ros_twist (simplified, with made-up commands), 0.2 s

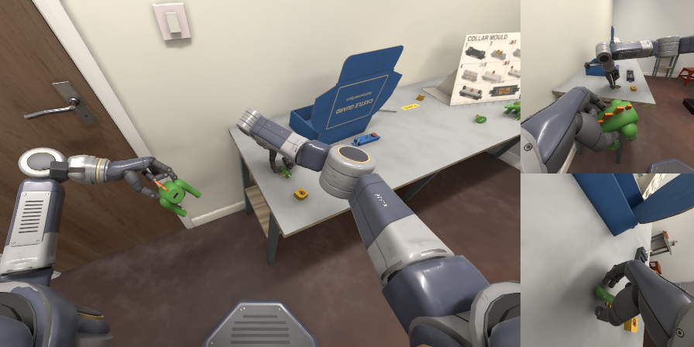R 602 -84 802, -27 -10 -96, 47 -88 -4, 45, tips 15 17 124, 24 77 125, 6 77 125, -10 40 66, -22 39 60. L 414 253 919, -25 -64 -73, -77 59 -25, 23, tips 14 -20 124, 15 -72 125, 6 -46 62, -10 -43 56, -22 -42 51. Base. Head 0 49. Camera 112 2 1326, 66 0 -75, 0 -100 0

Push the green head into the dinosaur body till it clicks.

right_twist: {linear: {x: -0.007, y: -0.001, z: -0.017}, angular: {x: 0.00, y: 0.00, z: 0.00}}
right_gripper: {position: 0.044}
right_thumb: {thumb_x: 0.000, thumb_y: 0.000, thumb_z: 0.000}
right_index: {index_x: 0.000, index_y: 0.000, index_z: 0.000}
right_middle: {middle_x: 0.000, middle_y: 0.000, middle_z: 0.000}
right_ring: {ring_x: 0.000, ring_y: 0.000, ring_z: 0.000}
right_little: {little_x: 0.000, little_y: 0.000, little_z: 0.000}
left_twist: {linear: {x: 0.000, y: 0.000, z: 0.000}, angular: {x: 0.00, y: 0.00, z: 0.00}}
left_gripper: {position: 0.009}
left_thumb: {thumb_x: 0.000, thumb_y: 0.000, thumb_z: 0.000}
left_index: {index_x: 0.000, index_y: 0.000, index_z: 0.000}
left_middle: {middle_x: 0.000, middle_y: 0.000, middle_z: 0.000}
left_ring: {ring_x: 0.000, ring_y: 0.000, ring_z: 0.000}
left_little: {little_x: 0.000, little_y: 0.000, little_z: 0.000}
cmd_vel: {linear: {x: 0.000, y: 0.000}, angular: {z: 0.00}}
head: {pan: 0.00, tilt: 0.00}
